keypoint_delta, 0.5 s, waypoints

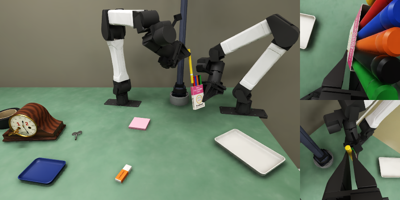R 143 180 741, 73 60 32, 57 -29 -77, 9. L 213 381 716, -32 78 -53, -56 29 77, 11. Camera 464, -2 46 89, 100 5 0

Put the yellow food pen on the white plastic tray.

R514479489491527463489523476 L495501497503498497499501504
